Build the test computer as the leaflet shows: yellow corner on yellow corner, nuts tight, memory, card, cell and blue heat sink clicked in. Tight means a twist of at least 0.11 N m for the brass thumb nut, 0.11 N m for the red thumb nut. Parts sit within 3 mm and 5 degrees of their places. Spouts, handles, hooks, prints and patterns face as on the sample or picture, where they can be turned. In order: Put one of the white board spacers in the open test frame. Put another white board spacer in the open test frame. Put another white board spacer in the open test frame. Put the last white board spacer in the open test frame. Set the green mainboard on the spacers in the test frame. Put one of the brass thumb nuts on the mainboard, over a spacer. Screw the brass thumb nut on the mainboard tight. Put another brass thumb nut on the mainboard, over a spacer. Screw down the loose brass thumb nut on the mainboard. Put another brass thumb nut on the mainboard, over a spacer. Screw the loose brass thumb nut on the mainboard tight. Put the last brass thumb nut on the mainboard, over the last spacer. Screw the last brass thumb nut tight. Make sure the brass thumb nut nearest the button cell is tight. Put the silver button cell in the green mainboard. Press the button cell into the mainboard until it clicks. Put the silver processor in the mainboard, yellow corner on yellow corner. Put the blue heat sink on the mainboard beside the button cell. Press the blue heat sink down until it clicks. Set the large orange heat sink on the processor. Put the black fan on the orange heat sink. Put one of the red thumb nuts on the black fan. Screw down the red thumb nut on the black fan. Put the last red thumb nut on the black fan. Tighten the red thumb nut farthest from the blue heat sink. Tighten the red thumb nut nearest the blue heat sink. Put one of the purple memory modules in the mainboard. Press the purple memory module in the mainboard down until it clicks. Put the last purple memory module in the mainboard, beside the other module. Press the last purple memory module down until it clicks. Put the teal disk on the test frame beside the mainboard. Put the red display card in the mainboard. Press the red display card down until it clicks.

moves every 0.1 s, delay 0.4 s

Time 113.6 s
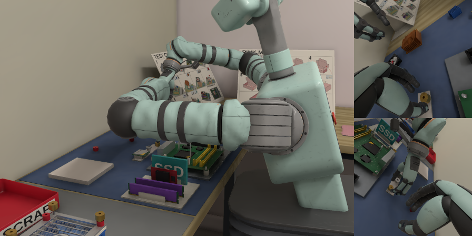C516 R490579581500600500441501420025t512520604i520558606m505558606e570550618 L483604553500600500514500401028t513481605i520440606m506440605e473559457

hold
hold
hold
Lt500494500i500506500m500505500
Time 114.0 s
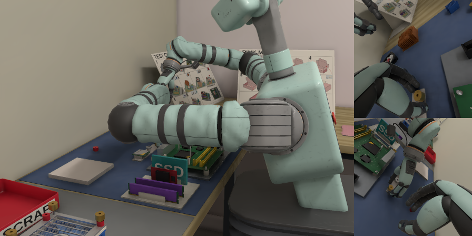C516 R490579581500600500441501420025t512520604i520558606m505558606e570550618 L483607553500600500514500401028t513481605i520440606m506440605e473561457

hold
Li500506500m500505500
Lt500495500i500506500m500505500
Lt500495500i500506500m500505500
Lt500495500i500506500m500505500
Lt500499500i500503500m500505500
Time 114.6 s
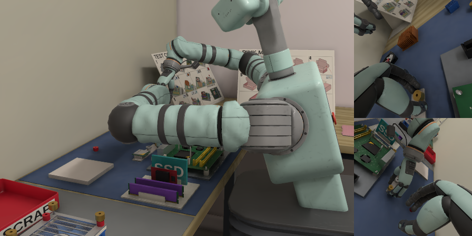C516 R490579581500600500441501420025t512520604i520558606m505558606e570550618 L483607553500600500514500401018t513476605i520446606m506445605e473561457

Lt500496499i499503499m500501499
Lt500494498m500501499
hold
hold
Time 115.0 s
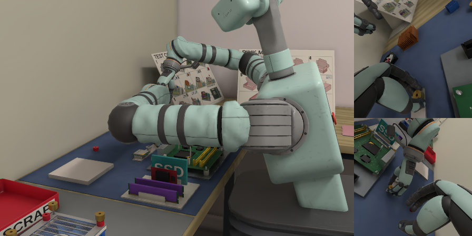C516 R490579581500600500441501420025t512520604i520558606m505558606e570550618 L483607553500600500514500401012t513474605i520450606m506449606e473561457

hold
L501491498500499500500
L503484497500498500500
L512480492500493500500
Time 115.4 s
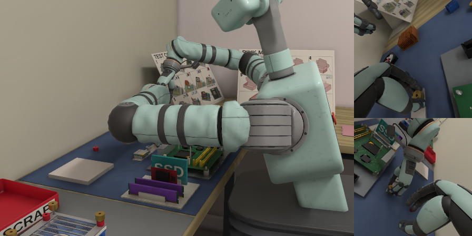C516 R490579581500600500441501420025t512520604i520558606m505558606e570550617 L483607553500600500514500401012t512473605i520450606m506448605e473561457

L522478487500489500500
L527482483500486500500
L529488482500486500500
L521497486500490500500
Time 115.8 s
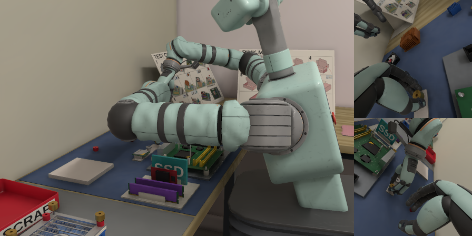C516 R489579581500600500441501420025t512520604i520558606m505558606e570550618 L484603552501600500517500401012t512473605i520450606m506448605e473557456

L512505492499494499500
L506505496
hold
Lt502496499
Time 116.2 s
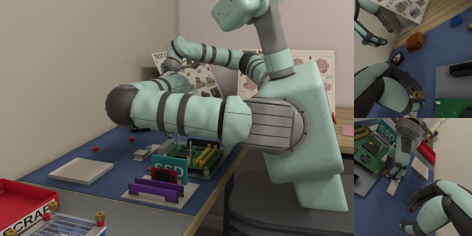C516 R490579581500600500441500420025t512520604i520558606m505558606e570550618 L496597545500600501537501407012t512473605i520450606m506448605e473549456

hold
hold
L502500498502500500500
L502501497503500500500
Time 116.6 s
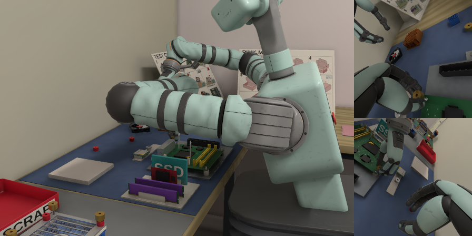C516 R489579581500600500441501420025t512520604i520558606m505558606e570551618 L498599544501600500539499408012t512473605i520450606m506448605e473549456

L501501497
L501502498
L501503499
L501502499
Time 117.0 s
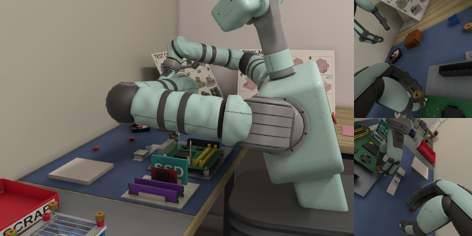C516 R490579581500600500441501420025t512520604i520558606m505558606e570551617 L498600544501600501539501408012t514473605i520450606m506448605e473550455

L501501499
hold
hold
Lt500497499i500502499
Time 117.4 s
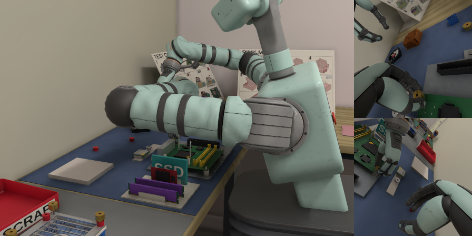C516 R490579581500600500441501420025t512520604i520558606m505558606e570551617 L498601544501600502539502408012t514473605i520450606m506448605e473552455

Lt500499500i500501500m500501500
Lt500501500i500499500m500499500
Lt500501500i500498500m500498500
Lt500502500i500498500m500498500
Lt500503500i500497500m500497500
Lt500506500i500493500m500495500
Lt500510500i500488500m500490500
Lt500513500i500486500m500487500
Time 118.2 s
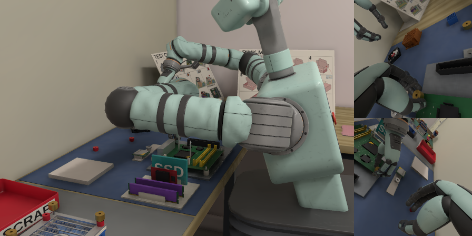C516 R490579581500600500441501420025t512520604i520558606m505558606e570551617 L498602544501600502539501408015t513475605i520448606m506446606e473552455

hold
hold
hold
hold
hold
